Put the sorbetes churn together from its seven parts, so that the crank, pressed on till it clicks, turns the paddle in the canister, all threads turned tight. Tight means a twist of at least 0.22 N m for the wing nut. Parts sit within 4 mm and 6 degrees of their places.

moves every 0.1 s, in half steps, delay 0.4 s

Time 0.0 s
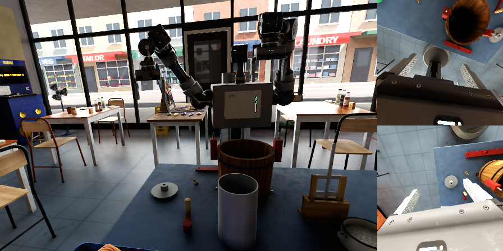C515 R450524469500600500600500496110e458461532 L576510452500600500400500505110e620451513

hold
R500496500 L500496500
R500484500e500484500 L500484500e500484500
R500468500e498468501 L500468500e500466500
R503452501e500454500 L503452501e500454500
R501444502e508450499 L503444501e497454503
R500444500e510450499 L501444502e497454503
R500452500e504454499 L500452500e498456501
R500456500e500456500 L500456500e500456500
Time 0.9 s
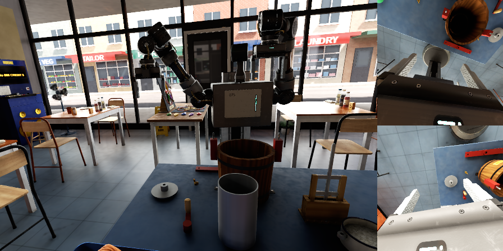C515 R450519469500600500600500495110e458455532 L576504452500600500400500505110e620446514

R500456500e500456500 L499456498e500456500
R500458500e498458501 L500458500e500456500
R502458499e498458501 L500458500e500456500
R502460499e496458501 L501460502e502456499
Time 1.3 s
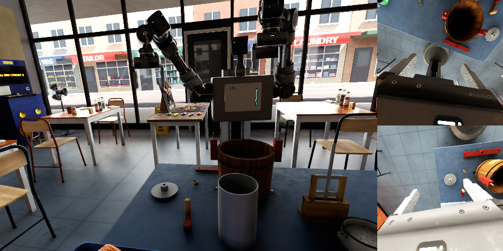C515 R450509469500600500600500496110e460446531 L577495452500600500400500505110e619437514

R500470500e488462502 L500470500e505456496
R500484500 L500486500e505474496
Le503490497
hold
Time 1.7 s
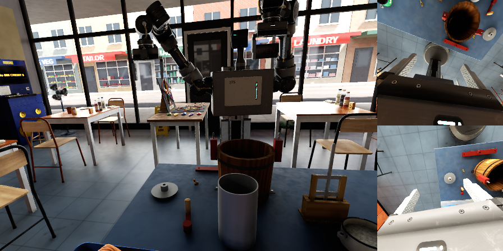C515 R450499469500600500600500495110e459437531 L576485452500600500400500504110e619428514

R500498500
hold
hold
B501500497
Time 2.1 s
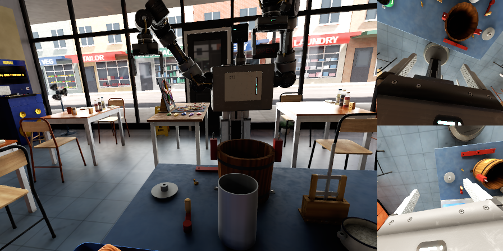C515 R450498469500600500600500496110e458434532 L576483452500600500400500505110e620424513

B503500488
B506500473
R498502501 B509500457
R494502502 L496498500 B512499444
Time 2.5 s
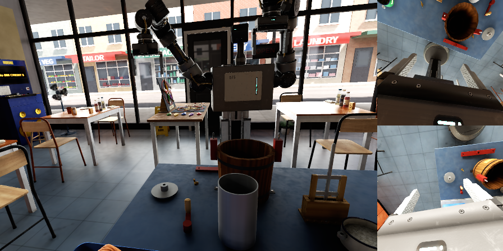C515 R450497469500600500600500495110e458434532 L576483452500600500400500505110e620424513

L494498501 B515499434
B517499427
R501500502 B518499423
B517499422
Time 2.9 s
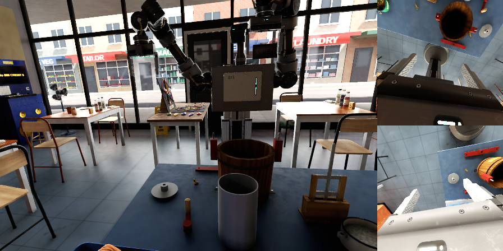C515 R440498480500600500599500485110e455434541 L564483449500600500401500515110e614424506

R501498502 L501500502 B517499424
B515499431
B513499441
B511499453
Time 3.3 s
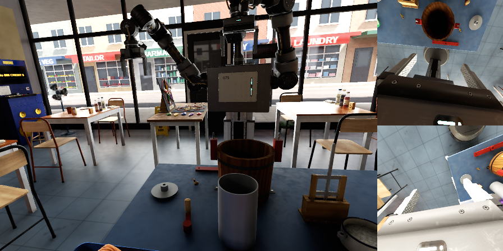C515 R422498507500600500592500462110e451434561 L534483447500600500408500538110e599424492

R504498499 B508500467
R504498496 L506500497 B504500483
R504498495 L505500497 B503500500
B507500517
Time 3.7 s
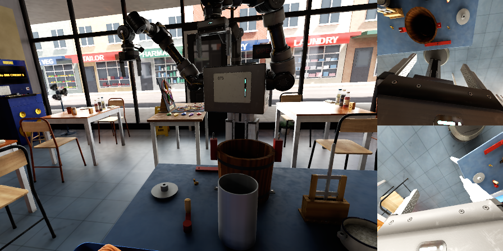C515 R413498528500600500585500447110e451434577 L515483450500600500415500553110e585424483

R503498497 B513500535
R499502492 L501502493 B519501551
R498502487 B524501564
R500502489 L503502492 B528502571
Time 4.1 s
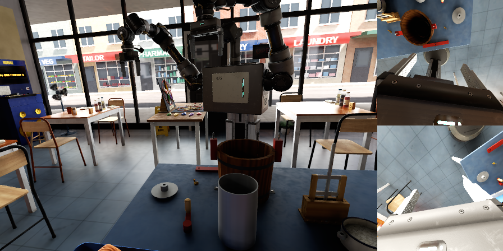C515 R413497527500600500585500447110e451434577 L515483449500600500415500553110e583424481

B529502574
R504498499 L504498499 B528502571
B526501565
B522501554
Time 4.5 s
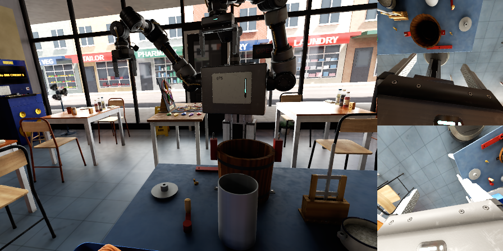C515 R415498486500600500594500465110e443434548 L530483430500600500407500535110e590424476

B516501541
R498500505 B509500525
R499498507 L498498505
R497498512 L497496508
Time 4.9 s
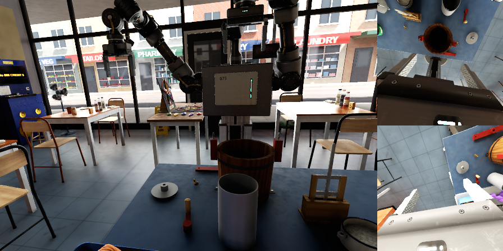C515 R424498454500600500598500480110e441434515 L546483417500600500402500520110e598424472

R496498511
hold
hold
hold
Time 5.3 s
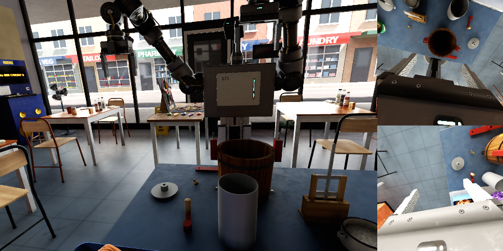C515 R427497447500600500599500484110e442434507 L550483415500600500401500516110e600424471

hold
hold
hold
hold
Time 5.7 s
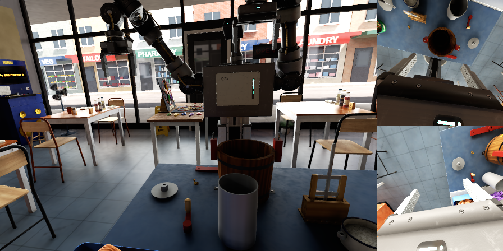C515 R426498446500600500599500484110e441434508 L550483414500600500401500516110e600424471

hold
R500500500
R496500506499498498500
R490502512496496497500
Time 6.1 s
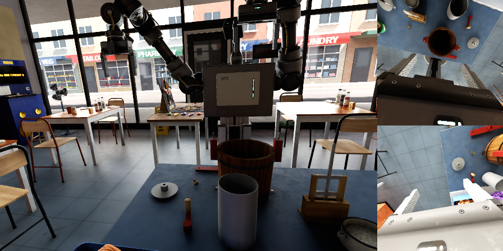C515 R426498447500600500599500484110e441434508 L550483415500600500401500516110e600424471

R486506518496494495500
R480510523496492495500
R478514528495490494500e477512540
R475518532492486493500e473516549
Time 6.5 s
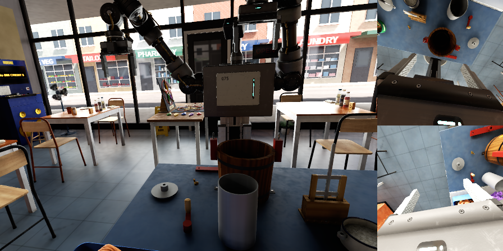C515 R425498448501600499599499485110e440435509 L550483415500600500401500516110e600424471

R475522536488482490500e467524556
R474530539488480488500e461534561
R477538540487476486500e457542563
R481546538484472485500e454550565
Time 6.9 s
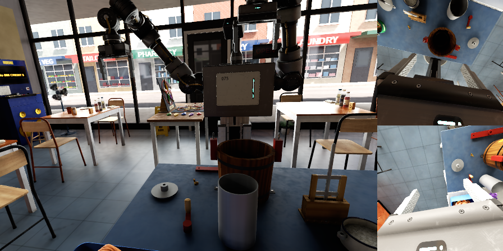C515 R420501454506600494600493494110e435437517 L550483415500600500401500516110e600424471

R488554535481470485500e452560566
R499560530479466484500e451570564
R510566522476460483500e450580558
R524572513471454481500e449590551
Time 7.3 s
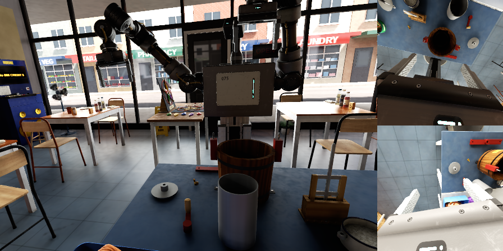C515 R416508461516598487598485510110e427446530 L550483415500600500401500516110e600424471

R536574500468450480500
R553574490464448482500
R566570479463448483500
R579562471462448481500
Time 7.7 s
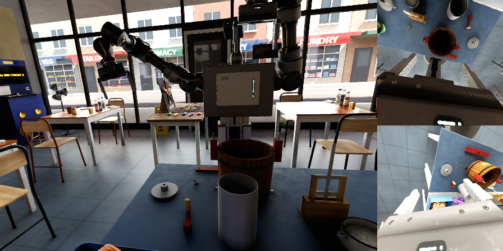C515 R418521465533592477589478539110e417461542 L550483415500600500401500516110e600424471

R586552463463450478500e461612479
R589540459467456474500e466612461
R587532455476464469500e469608446
R582524454487470469500e475592430
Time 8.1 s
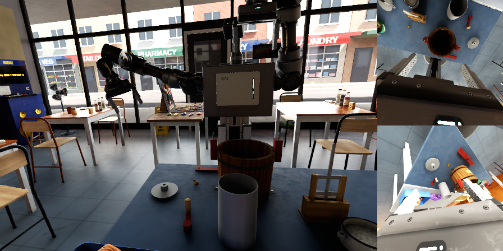C515 R433537461557577471561484577110e407483546 L550483415500600500401500516110e600424471

R577514452499478470500
R572508452510482471500e491564409
R569502449517484472500e498550399
R569494449521482479500e503530387
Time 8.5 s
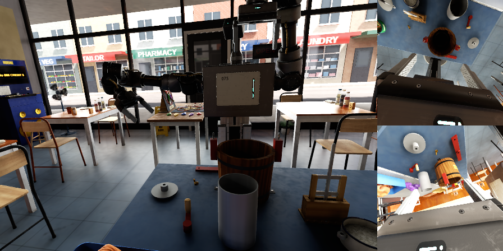C515 R450543452578559478537486592110e401505535 L550483415500600500401500516110e600424471

R569490451525482483500e511514386
R569484453527480491500e518494382
R566480457526480499500e525476386 Le500502500
R563476460525482506500e532458391
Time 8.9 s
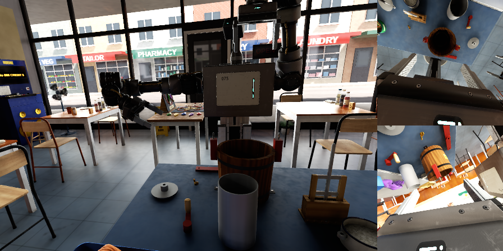C515 R464543442589546495522469593110e400515515 L550483415500600500401500516110e600424471

R559472465525484510500e538442399
R551474468523486515500e540438407
R543472470519488522500e545424418
R535478472511490528500e548420430
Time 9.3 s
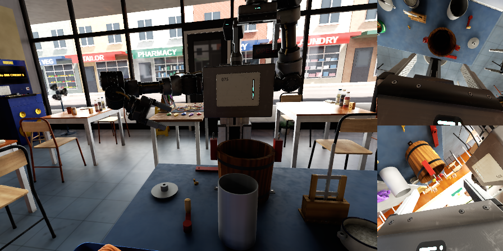C515 R475540434589544513510454588110e405511491 L550483414500600500401500516110e600424471

R526486472503492534500e551410444
R514498473496492538500e551412458
R499508474486490540500e551412468
R482516473479488544500e549416481
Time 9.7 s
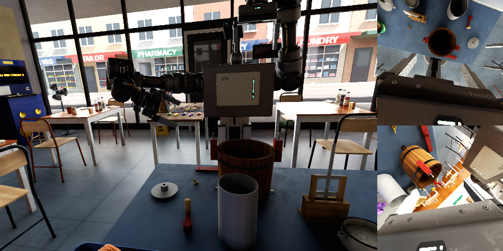C515 R485534427578556527511444582110e414497474 L550483414500600500401500516110e600424471

R466520472471484545500e546420489
R456520473469482546500e543428497
R447516473470480543500e539432503
R443510474472480543500e537438507
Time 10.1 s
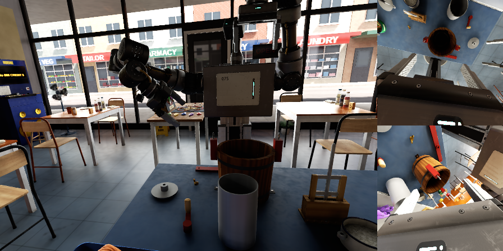C515 R485536422560575526519454587110e424479467 L550483415500600500401500516110e600424471

R442504477474482539500e533446508
R444498481479482535500e529454510
R447492481482484531500e525460510
R453490485486486527500e522466509
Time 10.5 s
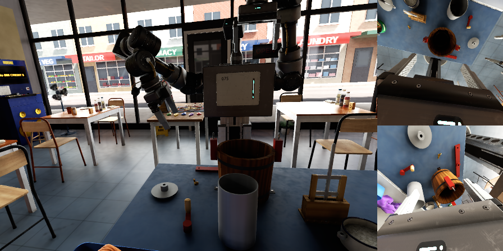C515 R473539416528595513516482597110e432465467 L550483415500600500401500516110e600424471

R461492488489490523500e518472509
R470492492493492517500e515478508
R480492496494496512500
R490496498496498506500
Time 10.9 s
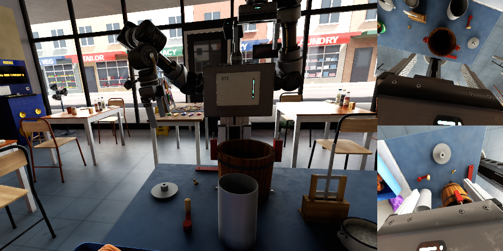C515 R464538413509599504508495600110e437457469 L550483415500600500401500516110e600424471

hold
hold
R523510487500496500460 L520524486500490500460
R550524474500494500460e521518461 L540552472500480500460
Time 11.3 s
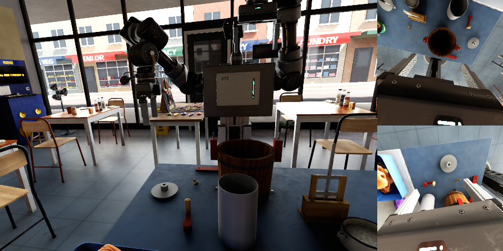C515 R459537412500600500505500600110e440454470 L550483415500600500401500516110e600424471

R577538458500490500460e535530439 L563580456500468500460
R595544449500490500460 L577594447500462500500
R604548445500488500460 L583602442500458500460
R604550445500488500471 L582602445500458500460e564532420
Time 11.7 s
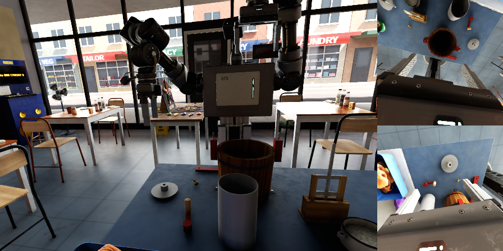C515 R465540409500600500502500600086e442455467 L554490412500600500400500507101e603424468

R602550448500486500500 L578600446500458500500e572546410
R604550448500486500500 L578602446500460500500e576558405
R603548446500488500500 L580602445500460500500e571564412
R603548446499488498500 L580600445499458498500e569572418
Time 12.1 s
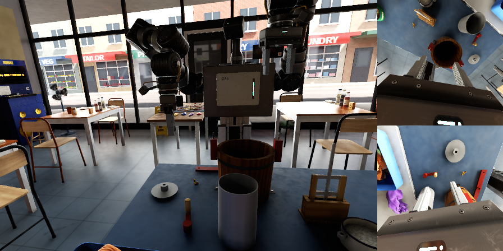C515 R486550397500600500493500600035e454461452 L571510400500600500402500478044e614429455

R601548447499488498500 L580600445497458499500e571582421
R594546450500488500500 L575594448497462499500e568586429
R578538460498490501500 L564582458500468500500e554574447
R559528469497494499500 L547562468500474500500e538556464
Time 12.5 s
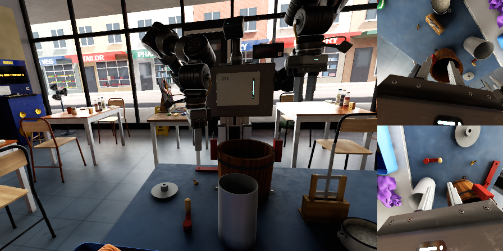C515 R504558388500600501485499599035e473469439 L585529390500600501411500454040e629442437

R531514485 L525532483e520532481
R509504496
hold
R498498501500498500500
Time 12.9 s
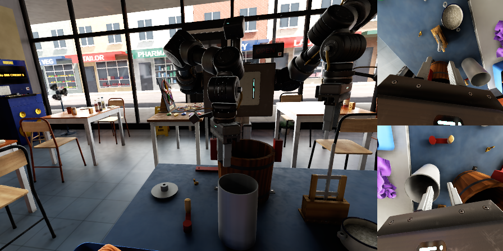C515 R522567378500600501479499598035e491478433 L599547380500600500426500433040e641457425

L500500500500498500500
hold
L500500500500500500500
R499510503500502500500 L499512503
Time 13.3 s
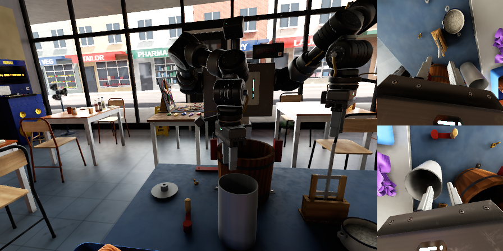C515 R522567379500600500478500598035e493479433 L599547381500600500426500433040e642458424

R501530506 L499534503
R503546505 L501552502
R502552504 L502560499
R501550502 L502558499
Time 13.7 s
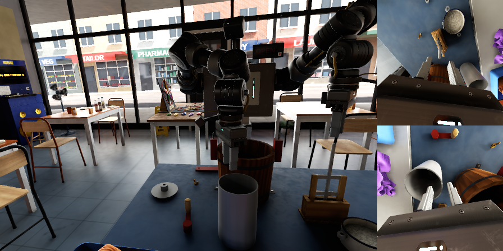C515 R522568379500600500478500598035e493479432 L599548381500600500426500433040e642459424

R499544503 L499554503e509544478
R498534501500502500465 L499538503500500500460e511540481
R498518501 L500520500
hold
